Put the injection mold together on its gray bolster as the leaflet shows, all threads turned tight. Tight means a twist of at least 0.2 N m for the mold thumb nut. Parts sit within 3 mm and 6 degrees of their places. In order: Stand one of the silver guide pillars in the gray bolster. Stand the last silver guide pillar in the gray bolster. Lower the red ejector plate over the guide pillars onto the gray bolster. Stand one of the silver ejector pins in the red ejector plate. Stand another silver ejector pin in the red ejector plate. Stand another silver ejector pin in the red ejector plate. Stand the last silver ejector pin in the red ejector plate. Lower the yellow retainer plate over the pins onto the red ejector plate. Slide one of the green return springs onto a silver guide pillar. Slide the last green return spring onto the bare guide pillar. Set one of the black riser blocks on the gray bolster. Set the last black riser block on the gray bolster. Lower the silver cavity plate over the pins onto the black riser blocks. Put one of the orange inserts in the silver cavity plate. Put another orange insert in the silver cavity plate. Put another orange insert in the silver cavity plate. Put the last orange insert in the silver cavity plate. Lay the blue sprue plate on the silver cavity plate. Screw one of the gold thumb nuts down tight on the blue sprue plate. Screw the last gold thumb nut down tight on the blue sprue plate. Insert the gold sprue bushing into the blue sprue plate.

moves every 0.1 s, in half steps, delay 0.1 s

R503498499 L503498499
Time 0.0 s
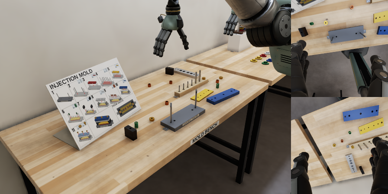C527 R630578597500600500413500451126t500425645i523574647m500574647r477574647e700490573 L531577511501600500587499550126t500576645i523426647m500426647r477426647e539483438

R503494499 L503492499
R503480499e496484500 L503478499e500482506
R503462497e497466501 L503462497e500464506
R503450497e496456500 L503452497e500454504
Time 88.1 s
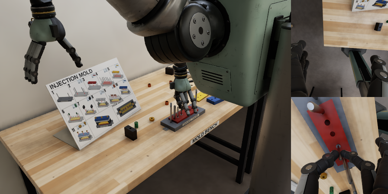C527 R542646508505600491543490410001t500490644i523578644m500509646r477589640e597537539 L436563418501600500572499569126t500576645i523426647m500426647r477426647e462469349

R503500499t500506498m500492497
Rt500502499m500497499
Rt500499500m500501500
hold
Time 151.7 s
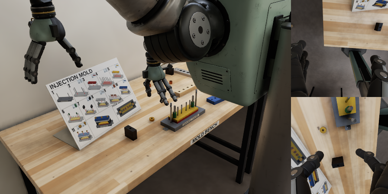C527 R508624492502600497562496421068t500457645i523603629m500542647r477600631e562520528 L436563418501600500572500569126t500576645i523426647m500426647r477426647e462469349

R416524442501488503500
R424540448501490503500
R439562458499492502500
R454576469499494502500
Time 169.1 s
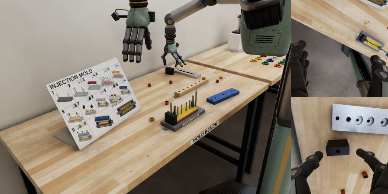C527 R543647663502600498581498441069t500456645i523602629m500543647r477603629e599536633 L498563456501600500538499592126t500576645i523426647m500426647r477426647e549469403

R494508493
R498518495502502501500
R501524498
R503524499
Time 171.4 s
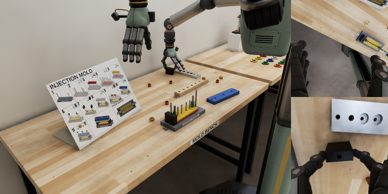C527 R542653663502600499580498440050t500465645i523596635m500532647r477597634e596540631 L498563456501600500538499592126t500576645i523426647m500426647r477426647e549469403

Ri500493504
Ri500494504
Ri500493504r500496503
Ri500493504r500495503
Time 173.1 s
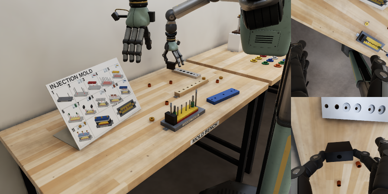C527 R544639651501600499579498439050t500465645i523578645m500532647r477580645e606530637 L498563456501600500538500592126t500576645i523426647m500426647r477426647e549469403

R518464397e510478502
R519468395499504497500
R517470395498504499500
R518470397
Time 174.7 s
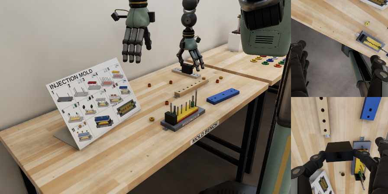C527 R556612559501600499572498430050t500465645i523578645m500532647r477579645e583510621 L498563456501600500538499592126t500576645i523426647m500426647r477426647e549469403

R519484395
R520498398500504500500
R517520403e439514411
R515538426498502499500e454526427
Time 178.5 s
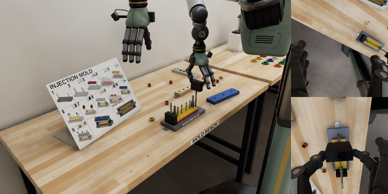C527 R563623528500600496569497428050t500465645i523578645m500532647r477579645e562520597 L498563456501600500538499592126t500576645i523426647m500426647r477426647e549469403

R502534501
R502540501
R502540501
R504542500
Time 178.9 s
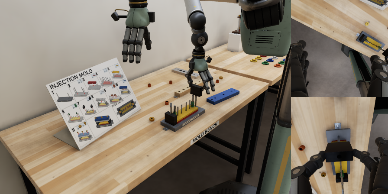C527 R563630528500600496569497428050t500465645i523578645m500532647r477579645e561525596 L498563456501600500538499592126t500576645i523426647m500426647r477426647e549469403

R504542501
R504540501
R504540501e499526497
R504542501e499528491
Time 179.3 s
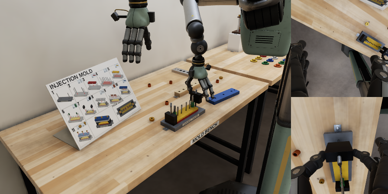C527 R563640528500600496569497428050t500465645i523578645m500532647r477579645e561532596 L498563456501600500538499592126t500576645i523426647m500426647r477426647e549469403

R504540501e500530494
R504528501e501522496
R502514501
R504506501
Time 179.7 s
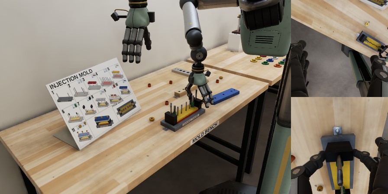C527 R563648528500600496569497428050t500465645i523578645m500532647r477579645e561538594 L498563456501600500538499592126t500576645i523426647m500426647r477426647e549469403

R504500501
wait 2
Rt500515497m500480496r500499500
Rt500502503i500499501m500495502r500498501
Rt500481505i500497501m500517504r500497501
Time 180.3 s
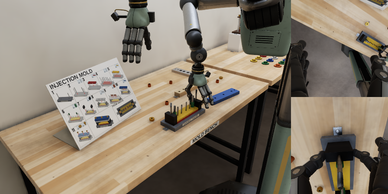C527 R563649528500600496569497428050t500465645i523578645m500533647r477579645e561539594 L498563456501600500538499592126t500576645i523426647m500426647r477426647e549469403

Rt500466502m500529502r500496501
Rt500464498i500497501m500534498
Rt500474496m500524497
Rm500514496
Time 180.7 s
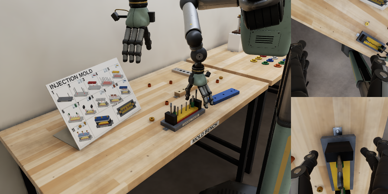C527 R563648528500600496569497428102t500438649i523575646m500558650r477574646e561539594 L498563456501600500538499592126t500576645i523426647m500426647r477426647e549469403

Rm500508497
Rm500505498
R502486501t500503499i500496500m500498499r500496500
R502462501t500507499i500493500m500493500r500492500
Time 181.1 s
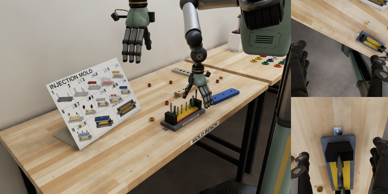C527 R563648528500600496569497428126t500425646i523574646m500573646r477574646e561539594 L498563456501600500538499592126t500576645i523426647m500426647r477426647e549469403

R503438510500504500500t500509499i500490500m500490500r500490500
R504420527500508500500t500510499i500490500m500489500r500490500
R506418550500516500500t500509500i500490500m500489500r500490500
R506434576501524498500t500508500i500489500m500489500r500489500e548442573
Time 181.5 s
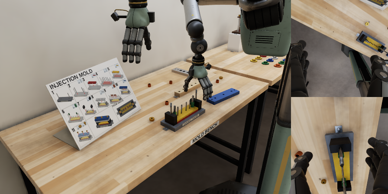C527 R563636531500600496567497426110t500434645i523563647m500562646r477563647e562530599 L498563456501600500538499592126t500576645i523426647m500426647r477426647e549469403

R506454593501532498500t500506500i500489500m500489500r500489500e563454584
R506470602501534498500t500506499i500489500m500489500r500488500e576470589
R507484604501534498500t500507499i500489500m500489500r500489500e584484586
R505492605501536498500t500508499i500495500m500494500r500495500
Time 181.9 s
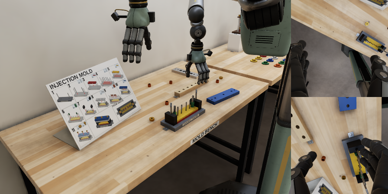C527 R564625550500600496549497413089t500443645i523550647m500549646r477550646e576520616 L498563456501600500538499592126t500576645i523426647m500426647r477426647e549469403

R505496605501536498500t500509500i500495500m500495500r500495500
R505498605503536499500t500510500i500496500
R507498606502538501500t500500501i500498500r500498500
R507500606500536500500t500505500i500495500m500495500r500495500e593500542
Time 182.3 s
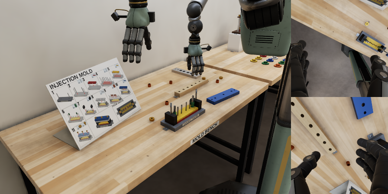C527 R565624573500600496523496403073t500451645i523543647m500542646r477542646e598519632 L498563456501600500538499592126t500576645i523426647m500426647r477426647e549469403

R506500604501536498500t500501500i500499500m500499500r500499500
R504498603503536499500t500505500m500501500
R505498605502536501500t500501500i500500499m500501500
R505498605502536501500t500506500i500497500m500498500r500497500
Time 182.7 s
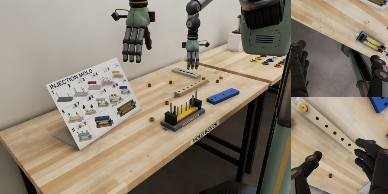C527 R566624596499600497495497400068t500454645i523541647m500540646r477540647e618520640 L498563456501600500538499592126t500576645i523426647m500426647r477426647e549469403

R505498605501536498500t500501500i500501500m500501500r500501500
R505498605501536498500t500502500i500501500r500501500e545500507
R506500604502536501500
R503504605502536501500
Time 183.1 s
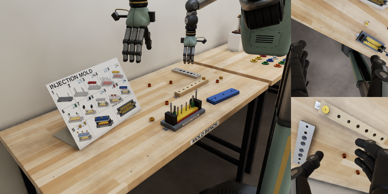C527 R568624620499600497468497405066t500457645i523540646m500540646r477540647e632522643 L498563456501600500538499592126t500576645i523426647m500426647r477426647e549469403

R504514601501536498500
R504524601503536499500
R504538592502532501500
R502556581502528501500
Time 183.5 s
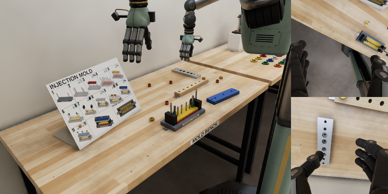C527 R569627643499600498443498418066t500457645i523541646m500541646r477541646e636524643 L498563456501600500538499592126t500576645i523426647m500426647r477426647e549468403

R502574564502522501500
R502590542500516500500
R502586522500510500500
R501570507
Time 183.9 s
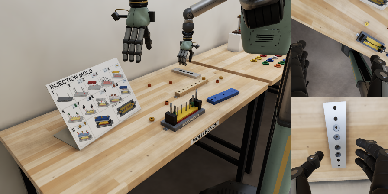C527 R570643658499600498430498429066t500457645i523541646m500541646r477541646e630530643 L498563457501600500538500592126t500576645i523426647m500426647r477426647e549468403

R501542498
R501516496
hold
hold
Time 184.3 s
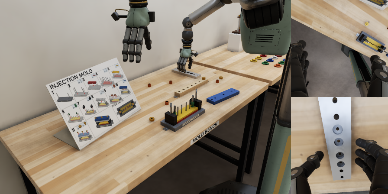C527 R570654660499600498428498430066t500457645i523541646m500541646r477541646e626535642 L498563457501600500538500592126t500576645i523426647m500426647r477426647e549468403

hold
hold
hold
R500498496
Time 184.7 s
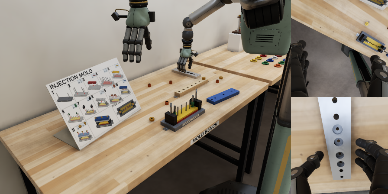C527 R570654660499600498428498430066t500457645i523541646m500541646r477541646e626535642 L498563456501600500538499592126t500576645i523426647m500426647r477426647e549468403

hold
hold
hold
R501502496502500501500
R502506494
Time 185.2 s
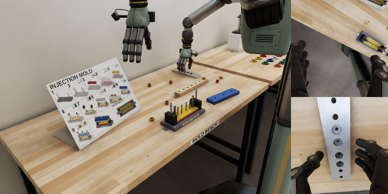C527 R570654659499600498428498430066t500457645i523541646m500541646r477541646e626535642 L498563456501600500538500592126t500576645i523426647m500426647r477426647e549468403

R502512494
R501518496
R501520498
R501518498
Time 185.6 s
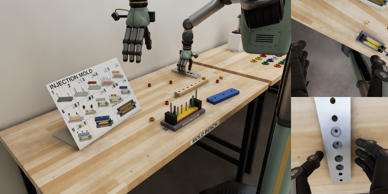C527 R570657659499600499428498430066t500457645i523541646m500541646r477541646e625537642 L498563456501600500538500592126t500576645i523426647m500426647r477426647e549468403

R503510499
hold
hold
Rt500502500i500498500m500498500r500498500
Rt500505500i500495500m500495500r500495500
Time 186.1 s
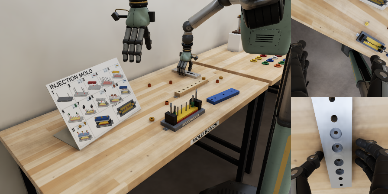C527 R570660659499600499428498430066t500457645i523541646m500541646r477541646e624538642 L498563456501600500538500592126t500576645i523426647m500426647r477426647e549468403

hold
Rt500505500i500495500m500495500r500495500
Rt500501500i500495500m500495500r500495500
Rt500500499i500495500m500495500r500495500
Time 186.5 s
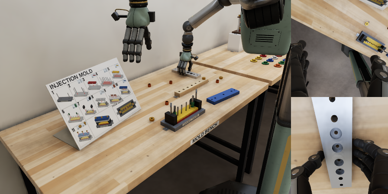C527 R570660659499600499428498430057t500461645i523536646m500536646r477536647e624538642 L498563457501600500538499592126t500576645i523426647m500426647r477426647e549468403

Ri500495500m500495500r500495500
Ri500495500m500495500r500495500
Ri500501500m500501500r500499500
Rt500511499i500497499m500497499r500497499
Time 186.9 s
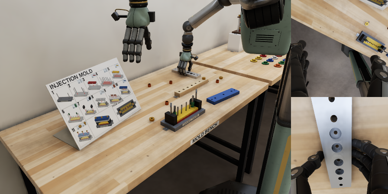C527 R570660659499600499428498430054t500460645i523531647m500531647r477531647e624538642 L498563456501600500538499592126t500576645i523426647m500426647r477426647e549468403

Rt500521496i500492498m500492498r500492498
Rt500527493i500487497m500487497r500488497
Rt500525494
Rt500525494i500486497m500486497r500486497
hold
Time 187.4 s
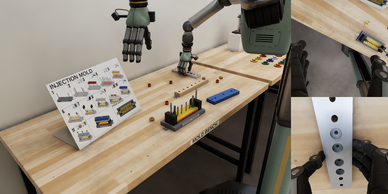C527 R570660659499600499428498430050t500463644i523531646m500531646r477531646e624538642 L498563457501600500538500592126t500576645i523426647m500426647r477426647e549468403

hold
R500472494500498500500
R498446484500494500500
R490430459502488501500
R489426431502480501500
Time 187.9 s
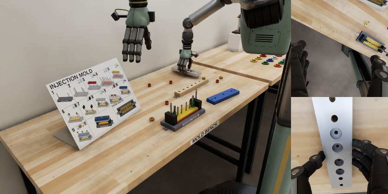C527 R569653656499600499431498428050t500463644i523531646m500531646r477531646e627536642 L498563457501600500538500592126t500576645i523426647m500426647r477426647e549468403

R485434414500474500500
R482446406500470500500e487474501
R479458403500470500500
R480464401501470498500
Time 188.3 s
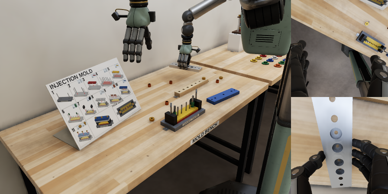C527 R565641638498600499447498415050t500463644i523531646m500531646r477531646e629530643 L498563456501600500538500592126t500576645i523426647m500426647r477426647e549469403

R482468400501468498500
R481470397500468500500
R482470400498468499500e445484486
R481470397498468499500e438480483
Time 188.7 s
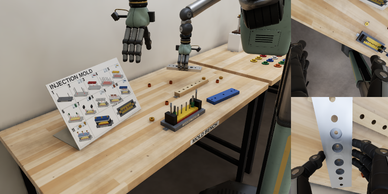C527 R560635616499600499468499405050t500463644i523531646m500531646r477531646e621528642 L498563457501600500538500592126t500576645i523426647m500426647r477426647e549469403

R480470399500468500500e435482480
R480470401500468500500e431488474
R480470399500468500500e425484467
R482472400500468500500e421484460
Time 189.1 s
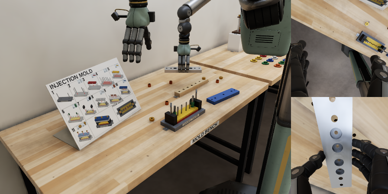C527 R554629594500600499493498400050t500463644i523531646m500531646r477531646e607524637 L498563456501600500538500592126t500576645i523426647m500426647r477426647e549469403

R480470399500470500500e424486459
R482470400498470499500e422488447
R482470400498468499500e426484444
R482472400500468500500e426484438
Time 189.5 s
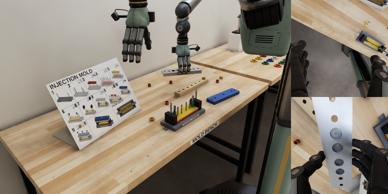C527 R549624572501600498516498401050t500463644i523531646m500531646r477531646e590521628 L498563456501600500538500592126t500576645i523426647m500426647r477426647e549469403

R481472402499468502500e432482434
R481470404499468502500
R482472400498468499500
R482476400498468499500
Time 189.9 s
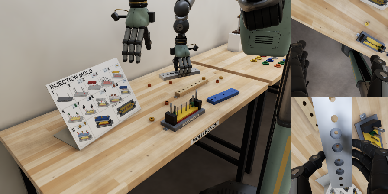C527 R544618550501600498540498409050t500463644i523531646m500531646r477531646e574517613 L498563456501600500538499592126t500576645i523426647m500426647r477426647e549469403

R482482400498468499500
R480488399499468502500e451494409
R483510409499470502500e457506414
R485530420497474501500e465522421
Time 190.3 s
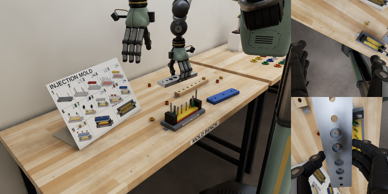C527 R539616528501600498561498421050t500463644i523531646m500531646r477531646e562516595 L498563456501600500538499592126t500576645i523426647m500426647r477426647e549469403

R492542451498484499500e477532445
R500542485e489528474
R504524501499500502500
R505506504
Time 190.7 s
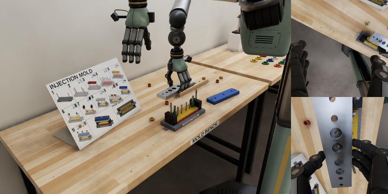C527 R537626518502600498569497428050t500463644i523531646m500531646r477531646e556521583 L498563456501600500538499592126t500576645i523426647m500426647r477426647e549469403

hold
hold
hold
R502494501
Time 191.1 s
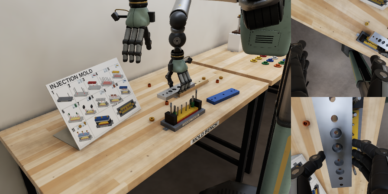C527 R537626519502600498569497427050t500463644i523531646m500531646r477531646e556522583 L498563456501600500538499592126t500576645i523426647m500426647r477426647e549469403

R503494503
hold
hold
hold
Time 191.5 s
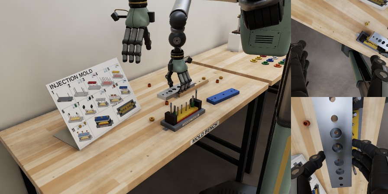C527 R537626519502600498569497427050t500463644i523531646m500531646r477531646e556522583 L498563456501600500538499592126t500576645i523426647m500426647r477426647e549469403

hold
R515496491
R525496482
R529496477
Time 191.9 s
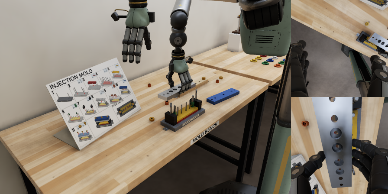C527 R539626517502600498569497427050t500463644i523531646m500531646r477531646e556522583 L498563456501600500538499592126t500576645i523426647m500426647r477426647e549469403

R529498477
R529498477
R528498479
R518500488
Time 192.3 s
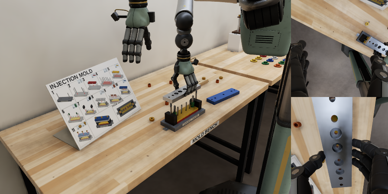C527 R544626512502600498569497427050t500463644i523531646m500531646r477531646e555523579 L498563456501600500538499592126t500576645i523426647m500426647r477426647e549469403

R508500497
hold
hold
hold
hold
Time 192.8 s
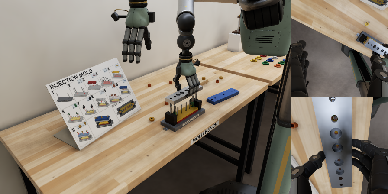C527 R545627511502600498569497427050t500463644i523531646m500531646r477531646e554524578 L498563456501600500538499592126t500576645i523426647m500426647r477426647e549469403

hold
R504496501
hold
R504498501
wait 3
R502494501501500503500
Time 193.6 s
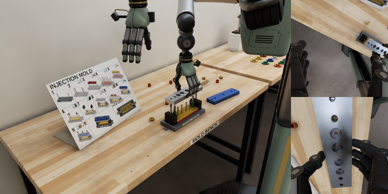C527 R546628511502600498569497427050t500463644i523531646m500531646r477531646e554524578 L498563456501600500538499592126t500576645i523426647m500426647r477426647e549469403

hold
R504498501
R503502503
R502504501
